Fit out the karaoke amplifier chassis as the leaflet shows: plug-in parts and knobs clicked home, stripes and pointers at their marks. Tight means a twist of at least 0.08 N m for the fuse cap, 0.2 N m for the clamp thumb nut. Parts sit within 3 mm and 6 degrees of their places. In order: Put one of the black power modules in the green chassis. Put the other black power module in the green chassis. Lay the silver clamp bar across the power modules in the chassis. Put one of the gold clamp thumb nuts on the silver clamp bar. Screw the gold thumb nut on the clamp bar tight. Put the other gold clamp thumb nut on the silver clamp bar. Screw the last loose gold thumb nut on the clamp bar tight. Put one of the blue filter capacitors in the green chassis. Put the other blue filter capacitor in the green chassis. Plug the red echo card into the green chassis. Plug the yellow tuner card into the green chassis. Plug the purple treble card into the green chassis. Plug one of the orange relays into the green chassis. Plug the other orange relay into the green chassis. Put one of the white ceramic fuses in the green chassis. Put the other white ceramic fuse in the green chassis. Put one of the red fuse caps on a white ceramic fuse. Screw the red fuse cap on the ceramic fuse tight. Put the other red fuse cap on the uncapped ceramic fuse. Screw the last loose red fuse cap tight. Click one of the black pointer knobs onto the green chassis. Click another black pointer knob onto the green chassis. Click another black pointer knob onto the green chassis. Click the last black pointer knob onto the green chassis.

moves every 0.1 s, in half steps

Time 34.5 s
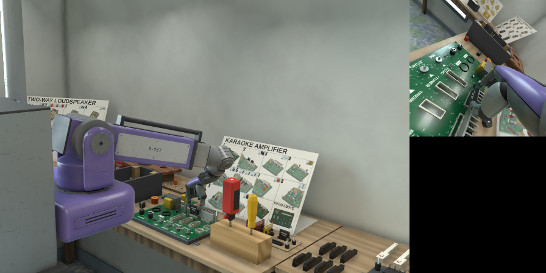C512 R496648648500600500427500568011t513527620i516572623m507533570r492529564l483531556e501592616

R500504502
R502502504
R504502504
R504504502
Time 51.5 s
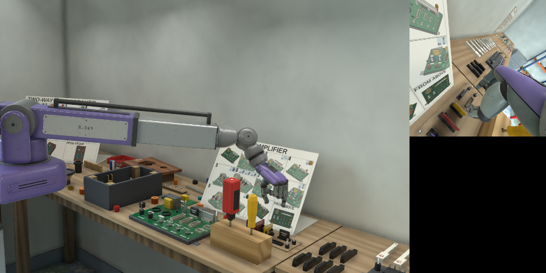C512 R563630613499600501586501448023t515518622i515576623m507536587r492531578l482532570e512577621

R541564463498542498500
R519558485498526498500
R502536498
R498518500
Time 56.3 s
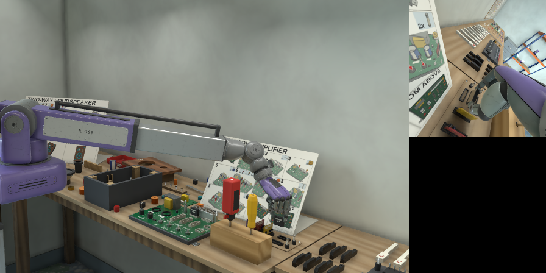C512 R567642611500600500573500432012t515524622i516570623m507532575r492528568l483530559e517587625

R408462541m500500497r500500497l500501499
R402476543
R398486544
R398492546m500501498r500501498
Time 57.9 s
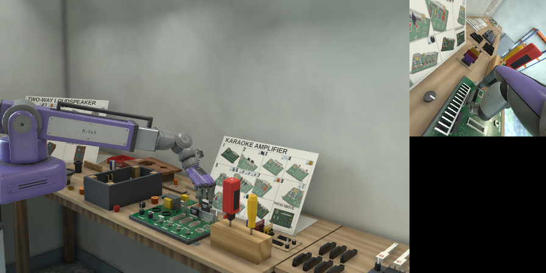C512 R506642639500600500573500432012t515524622i516570623m507533570r492529564l483531557e460587646

hold
hold
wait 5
Rt503518495r500500498
R500500500
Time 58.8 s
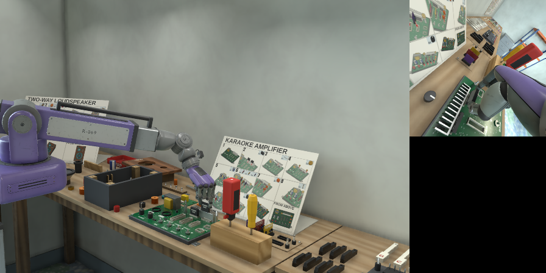C512 R506642639500600500573500432012t516524622i516570623m507533570r492529564l483531557e460587646

hold
hold
hold
R502500496500500502500
R506500492
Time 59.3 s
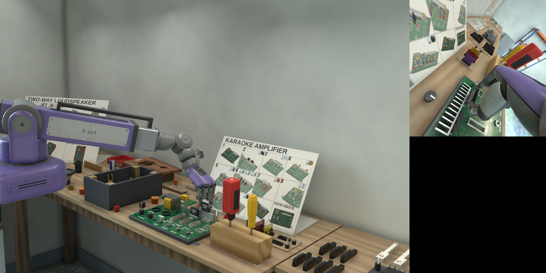C512 R506642639500600500573500432012t517524622i516570623m507533570r492529564l483531557e460587646

R506506492500502502500
R504514494
R502520498
R500522498
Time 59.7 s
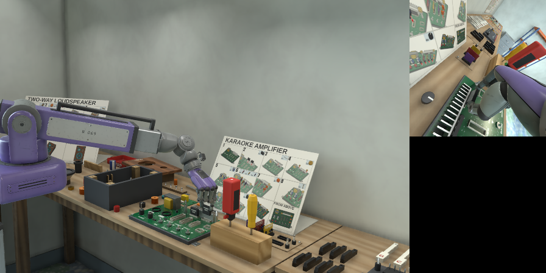C512 R507645638499600500572501431012t517524622i516570623m507533570r492529564l483531557e462589646

R500522498
R500518498
R500514500
R498512500
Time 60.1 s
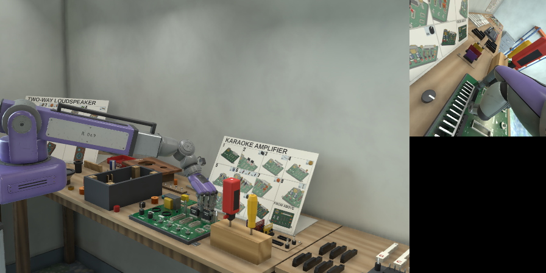C512 R507649638499600500572501431012t517524622i516570623m507533570r492529564l483531557e462592646

Rt501517495
R500504500
hold
hold
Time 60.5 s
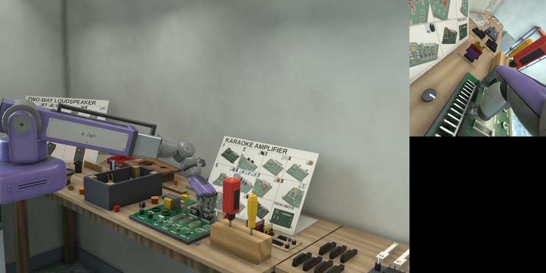C512 R507650638499600500572501431012t515524622i516570623m507533570r492529564l483531557e462593646

hold
R500500500t503525491i503473492
R500502500t504527490i504471491
R500504498t504529490i505469491
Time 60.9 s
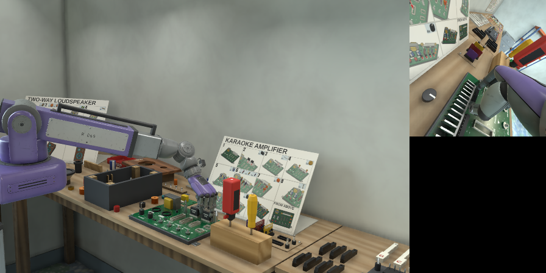C512 R507650638499600500572501431012t515524622i515569623m507533570r492529564l483531557e462593646

R500504498
R500508500t504528490
R500512500
R500514500
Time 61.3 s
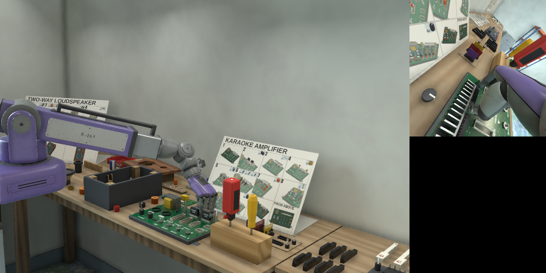C512 R507651638499600500572501431011t516525622i516569623m507533570r492529564l483531557e462594646

R500516500
R500516500
R500516500500500502500t502528489
R500514500
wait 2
R500506500t501515496i501484497r500500499
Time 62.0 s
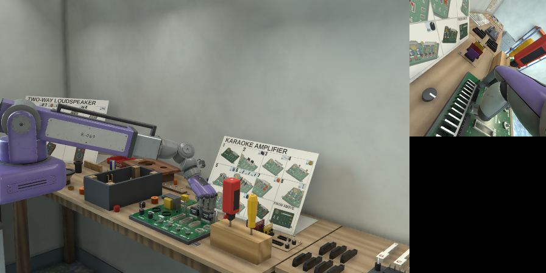C512 R507651638499600500573501431011t515525621i516570623m507533570r492529564l483531557e462594646

R500500500t500500501i501500500r500500499
R500498500t500499500i500501500r499500500
R500496498r499500500
R500494498t500500499i500501500r500500499
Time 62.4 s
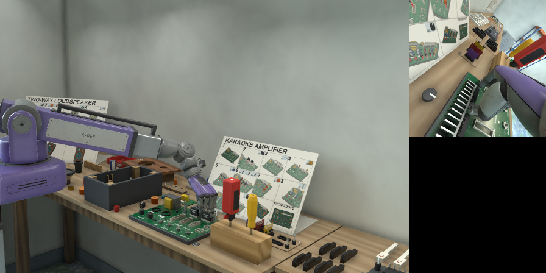C512 R507650638498600500572501431015t515523622i516572623m507533570r492529564l483531557e462593646

R500490500t500499500r500500499
R500470502500494500500t500496500i500505500m500500501r500500501
R502452510500488500500t501494500i500505500m500502505r500501507l499501504
R509442536500474500500t501496500m500501510r500501506l500500506
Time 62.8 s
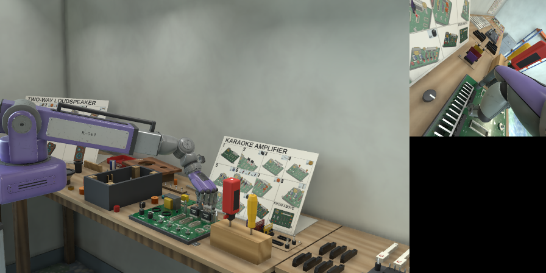C512 R507645639498600500575501434020t515519621i516576623m507533572r492529566l483531558e462589646

R516448569500462500500t500499501m500500509r499502509l500500510
R521462591500454500500m499502509r499502507l500501507
R522480599502452500500i499499500m499503507r499501506
R522490599502454500500t500501500r500501503l500501502
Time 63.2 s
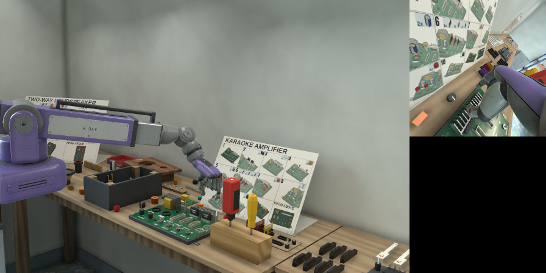C512 R511637655498600499591501458023t515518622i516577623m506535583r491531576l482532567e462583653

R519496589502458498500m500501503l500500502
R512498556502474498500l500500503
R503500520502490500500m500500501l500500503
hold
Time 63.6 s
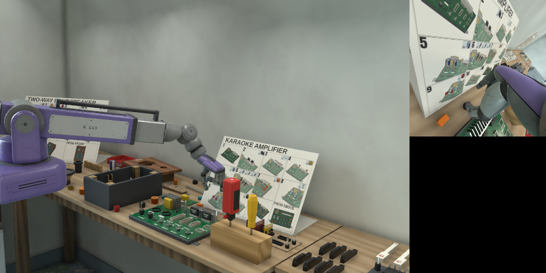C512 R514637667499600499597501476023t515519622i515576623m506536586r492532578l482532570e464582659

hold
hold
hold
hold
R481496515500490500500t500501500i500493500
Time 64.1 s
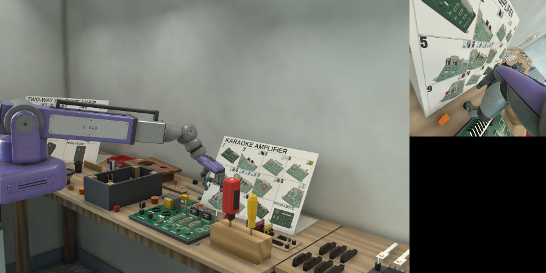C512 R514637667498600499597501476023t515519622i515576623m506536586r492532578l482532570e464582659

R461494537500480500500t500504500i501490500
R440494560500470498500t500508500
R431498574500462498500t500505500i500495500
R431500586502456500500t500504500
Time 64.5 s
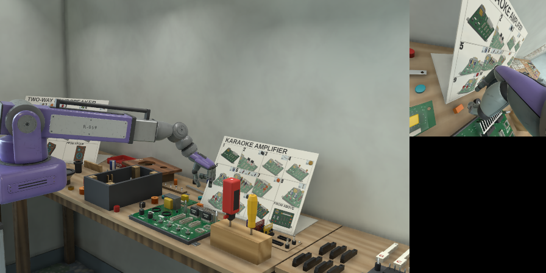C512 R505636676499600499600500492013t515524622i516567623m506536586r492532578l482532570e454582663

R439500596502452500500t500504500
R456498603502452500500t500506498i501494499l501500500
R474498609502450502500t500501500i500501500l500500501
R496500612502452502500t500501500i500501500
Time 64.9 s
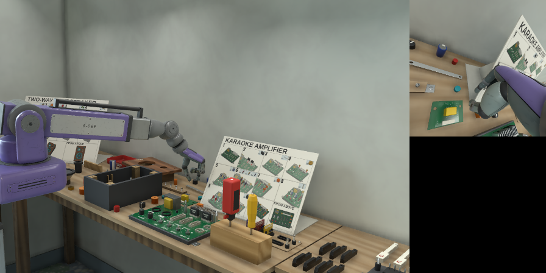C512 R495636695500600498597500524006t515529621i516563622m506536586r492532578l482532570e449582672

R512502615502454500500
R526506609504456500500
R530512599504460500500
R526524569504470500500
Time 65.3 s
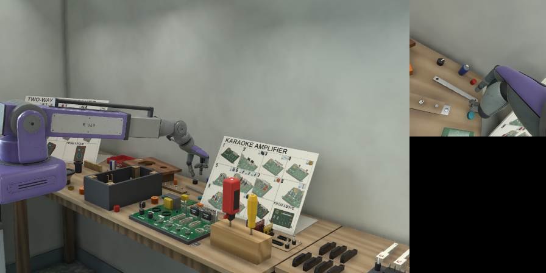C512 R497637717500600499585501553007t515529622i515566623m506536586r492532578l482532571e458584686

R513534536502482500500
R506530510502492500500
R502516502
hold
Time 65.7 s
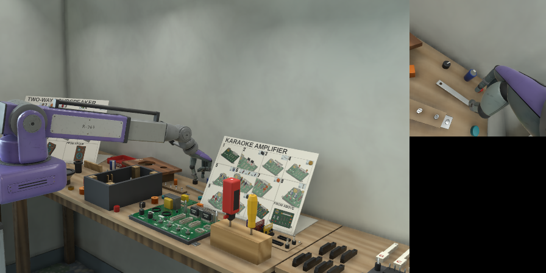C512 R500643725500600500578500562007t515529622i515566623m506536586r492532578l482532571e461589689

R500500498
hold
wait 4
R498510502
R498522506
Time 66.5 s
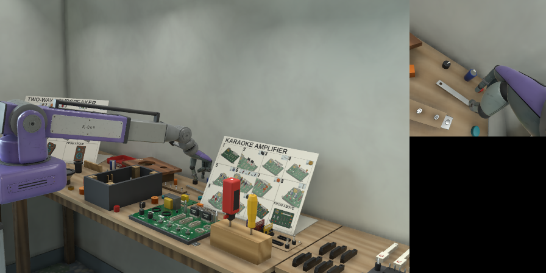C512 R500644725500600500578500562007t515529622i515566623m506536586r492532578l482532571e461589689

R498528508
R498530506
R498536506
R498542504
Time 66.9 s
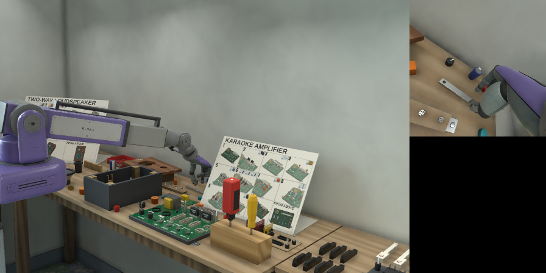C512 R500651727500600500578500562007t515529622i515566623m506536586r492532578l482532571e461595691

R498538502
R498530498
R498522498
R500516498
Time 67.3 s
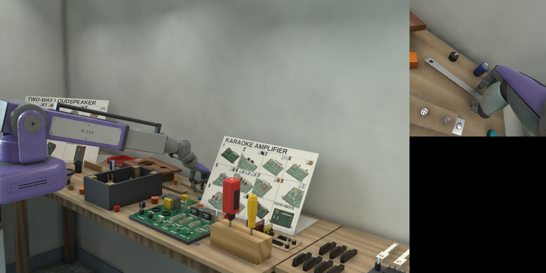C512 R499658727500600500578500562007t515529622i515566623m506536586r492532578l482532571e461601691

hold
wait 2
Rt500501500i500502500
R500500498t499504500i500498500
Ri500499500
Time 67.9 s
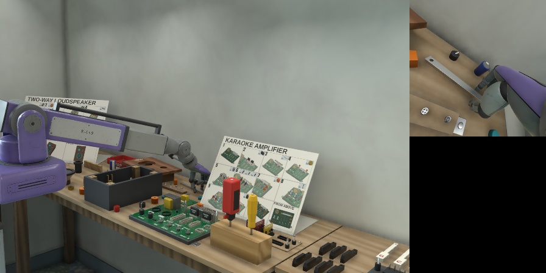C512 R499659727500600500578500562007t515529622i515566623m506536586r492532578l482532571e461602691

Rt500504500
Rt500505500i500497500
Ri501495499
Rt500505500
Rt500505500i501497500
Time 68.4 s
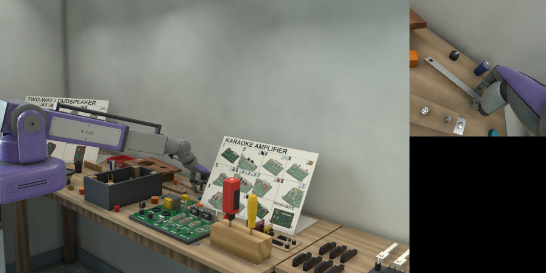C512 R499659727500600500578500562000t515533622i516561622m506536586r492532578l482532571e461602691

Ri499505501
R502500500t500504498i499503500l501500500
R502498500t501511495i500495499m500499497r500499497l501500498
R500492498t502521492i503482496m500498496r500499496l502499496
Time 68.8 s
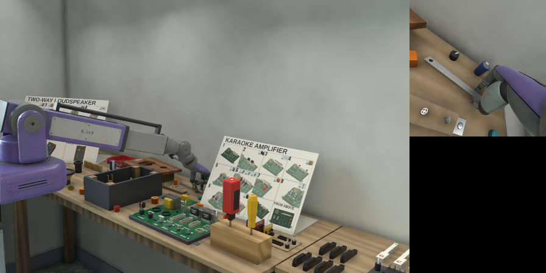C512 R499659727500600500578500562000t515538621i515564622m506536586r492531578l482532570e461602691

R496474496t502520492i503480494m500498496r500499496
R490454490500498500500t502518493m501498496r500499496l502499496
R475436473m501498496r500499496l502499496
R456428450500496500500m500498496r500499496l501499496
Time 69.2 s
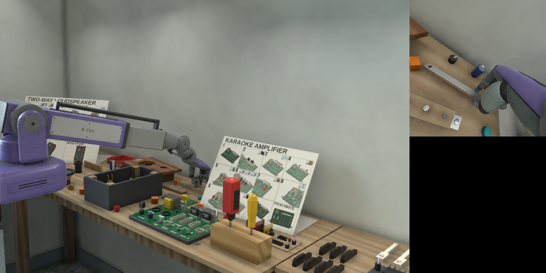C512 R497651725500600500578500563000t515539621i516562622m507534582r492530573l483530565e459595689

R438434432500496500500i503482495m500499496r500499496l501499496
R431448419500494500500m500499496r500499496
R441460408500494500500m500499496r500499496l501500498
R458468396500494502500m500499496r500499496l500501498
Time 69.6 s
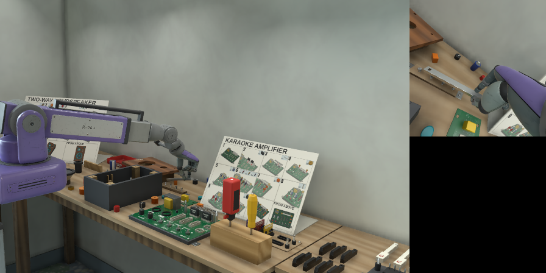C512 R485640710501600500576499565000t515539621i516563622m507533578r492529569l484529560e446585674

R488478389500494502500m500499496r500499496
R514488384500494502500m500499496r500500496l500501499
R532494383500494502500m500499496l500501499
R540496385500494500500
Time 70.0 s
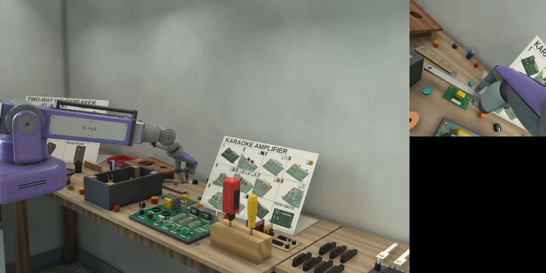C512 R485637687500600501573499569000t515539621i516563622m507532573r492528566l483531558e446582654

R546498390m500500497r499500497l501500499
R548500392498496500500
R542500389498496500500
R534498387498496500500
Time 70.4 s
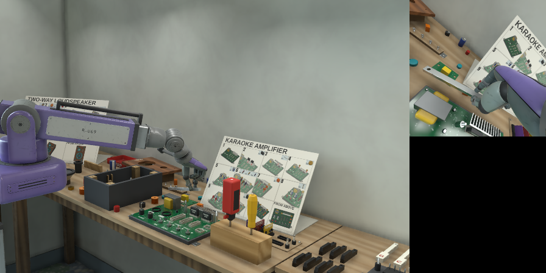C512 R494637665500600501570499571000t515540621i516563622m507532571r492528564l483530556e453582635

R530498389500496500500
R528500397500496500500
R525512425
R517524459498498500500
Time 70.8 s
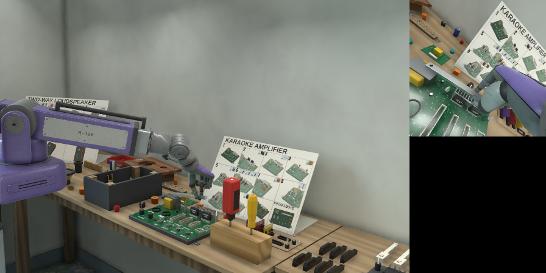C512 R500638645501600501569499573000t516540621i516563622m507532571r492528564l483530556e459583619

R510522486
R504512496
R500504500
hold
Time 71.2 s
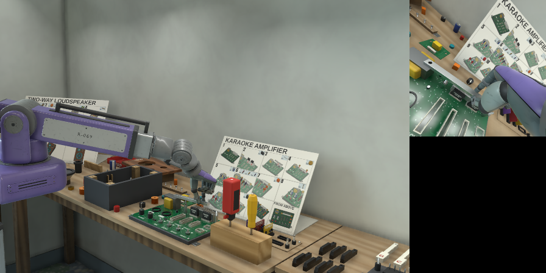C512 R501641643501600500568499573000t516540621i516563622m507532571r492528564l483530556e460586618

hold
hold
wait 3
R496500498500504500500
R494500494500508498500
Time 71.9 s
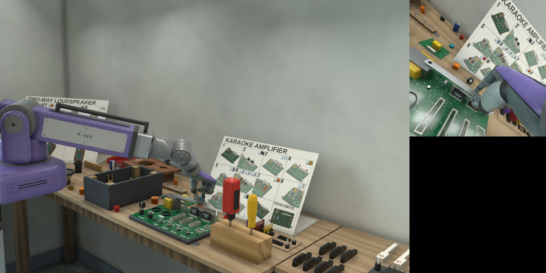C512 R501641643501600500569499573000t515540621i516563622m507532571r492528564l483530556e460586618

R496502496
R498504498
R500506500
R498506498
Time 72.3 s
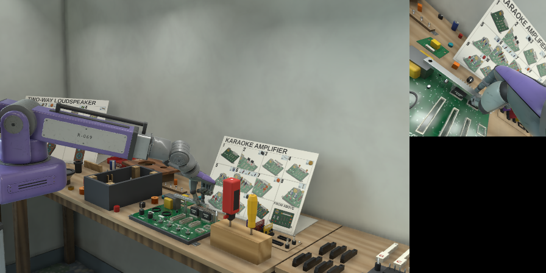C512 R501642643501600500571499571000t515540621i516563622m507532571r492528564l483530556e459587618

R498506498
R500506500
R500504500
hold
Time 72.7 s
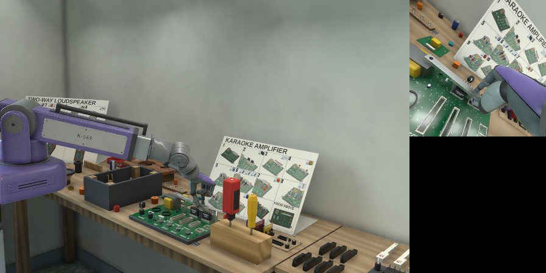C512 R501643642501600500571499571000t515540621i516563622m507532571r492528564l483530556e459588618

hold
hold
R500498500
R500494500
R500490500
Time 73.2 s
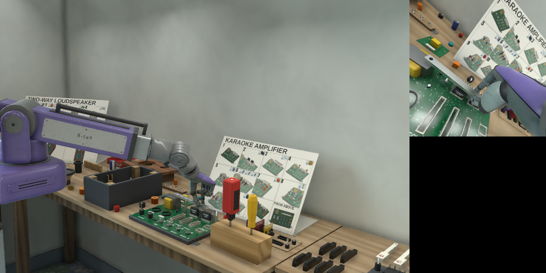C512 R501643643501600500571499571000t515540621i516563622m507532571r492528564l483530556e459587618

R498488500
R498488500
R500488500
R500490500
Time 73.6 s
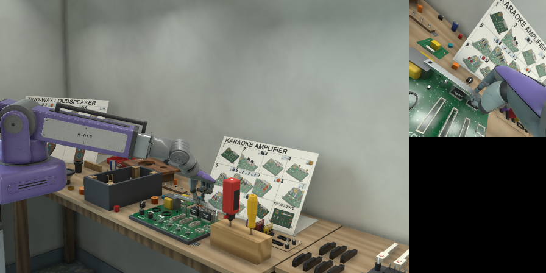C512 R501641643501600500571499571000t515540621i516563622m507532571r492528564l483530556e458586618

hold
hold
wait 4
R500500500500502498500
R500500500498504496500
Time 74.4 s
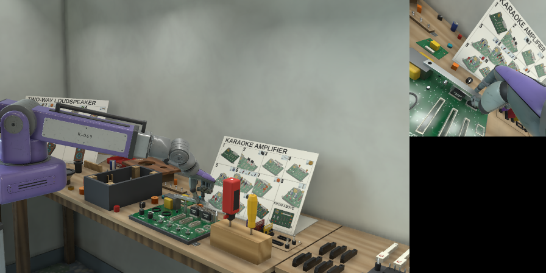C512 R501640643502600500571498570000t515540621i516563622m507532571r492528564l483530556e458585618

R498502500496506494500
R498502500496506494500
R498504500
R498506500
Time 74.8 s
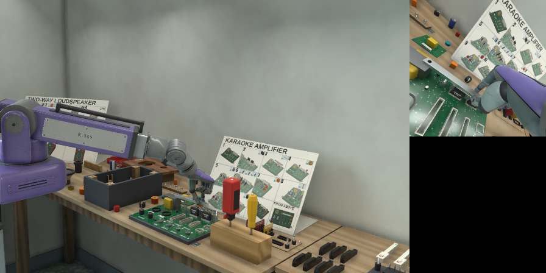C512 R501641643505600498573498568000t515540621i516563622m507532571r492528564l483530556e456586619

R500508500
R500508500
R500508500
R498506500
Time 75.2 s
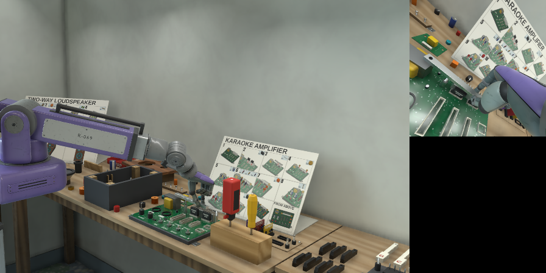C512 R501643643505600498573497568000t515540621i516563622m507532571r492528564l483530556e456587619

hold
R500500500
hold
Rt503517493
hold
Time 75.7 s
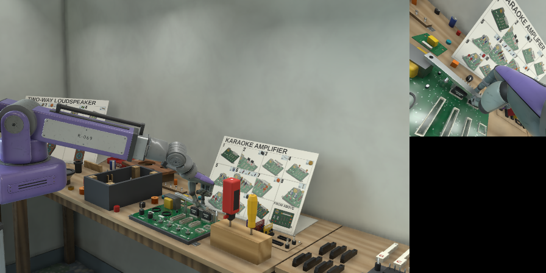C512 R501643643505600498573497568000t515540621i516563622m507532571r492528564l483530556e456588619

hold
R498498500
R498494500
R500490500
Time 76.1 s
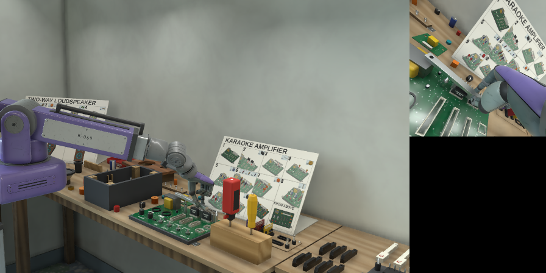C512 R500643643505600498573497568000t516540622i516563622m507532570r492528564l483530556e456588619

R500488500
R500486500
R500484500
R500486500
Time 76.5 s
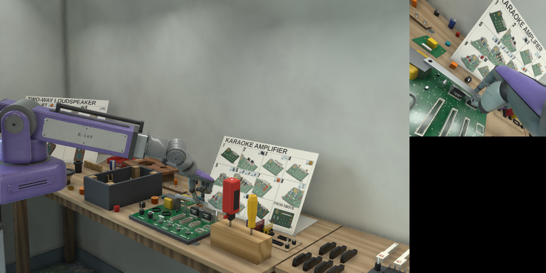C512 R501640643505600498573498568000t516539622i516563622m507532570r492528564l483530556e456585619

hold
hold
hold
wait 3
R498502500500502498500
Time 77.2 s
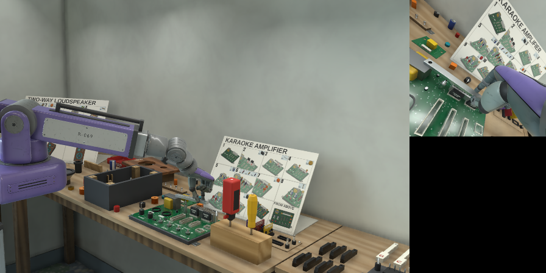C512 R501640643505600498573497568000t516539622i516563622m507532570r492528564l483530556e456585619

R498504500500502496500
R498508500
R500512500
R500512500
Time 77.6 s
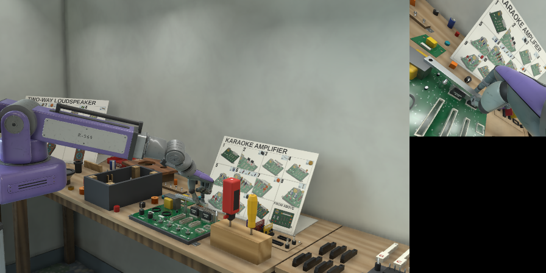C512 R501642643507600498574496567000t516540622i516563622m507532570r492528564l483530556e455586619

R500508500
R500506500
R500506500
hold
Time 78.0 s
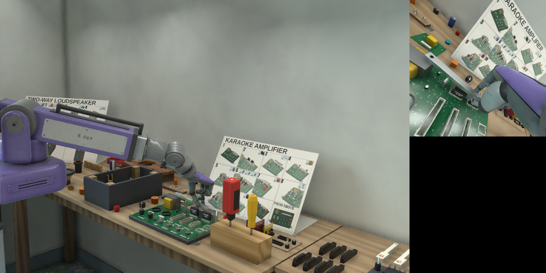C512 R501643643507600498574496567000t516540622i516563622m507532570r492528564l483530556e455588619

hold
R498500498
hold
hold
hold
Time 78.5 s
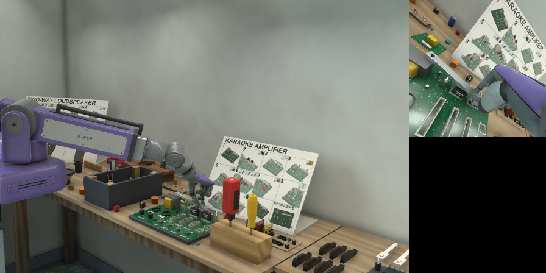C512 R500643643507600498574496567000t516540622i516563622m507532570r492528564l483530556e455588619

R500496500
R500494500
R500492500
R500490500
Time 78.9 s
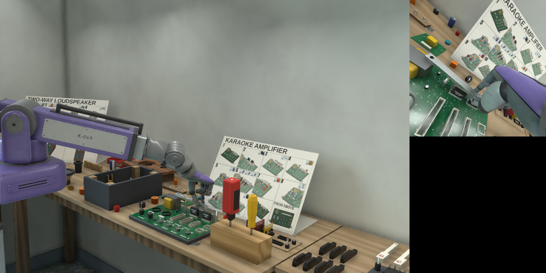C512 R501643643507600498574496567000t516540622i516563622m507532570r492528564l483530556e455587619

R500486500
R500486500
hold
hold
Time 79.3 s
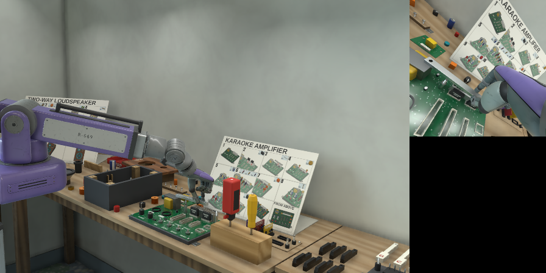C512 R501640643507600498574496567000t516540622i516563622m507532570r492528564l483530556e455586619

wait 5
R498500500500498500500
R498500500500494502500
R500502498500492502500
R500502498500492502500
